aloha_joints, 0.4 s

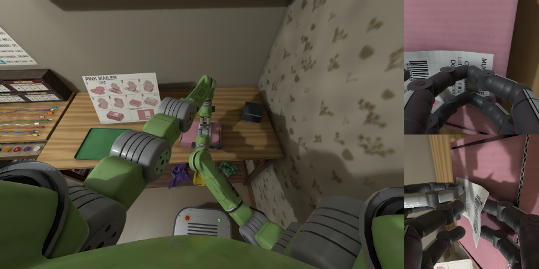R joints -44 -11 17 99 119 75 28, 526 25 105, 84 0 -54, -54 0 -84, 18, tips 19 -15 146, 18 19 147, -18 16 146, -18 -16 146. L joints -16 69 -4 13 148 112 -21, 607 23 85, -25 0 -97, 97 -1 -25, 0, tips 19 1 144, 18 -8 146, -18 -7 146, -18 2 144. Torso joints 742. Base. Camera 100 5 776, 54 4 -84, 7 -100 0
[-0.288, 1.199, -0.063, 0.220, 2.580, 1.948, -0.359, 0.00, 0.019, 0.001, 0.144, 0.018, -0.008, 0.146, -0.018, -0.007, 0.146, -0.018, 0.002, 0.144, -0.760, -0.194, 0.295, 1.724, 2.070, 1.304, 0.484, 0.14, 0.019, -0.015, 0.146, 0.018, 0.019, 0.147, -0.018, 0.016, 0.146, -0.018, -0.016, 0.146, 0.742, 0.000, 0.000, 0.000]

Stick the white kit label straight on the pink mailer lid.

[-0.287, 1.230, -0.185, 0.310, 2.575, 1.955, -0.361, 0.00, 0.019, -0.024, 0.127, 0.018, 0.034, 0.116, -0.018, 0.035, 0.115, -0.018, -0.034, 0.117, -0.739, -0.186, 0.319, 1.722, 2.118, 1.359, 0.410, 0.16, 0.019, -0.016, 0.147, 0.018, 0.019, 0.146, -0.018, 0.017, 0.146, -0.018, -0.017, 0.146, 0.742, 0.000, 0.000, 0.000]
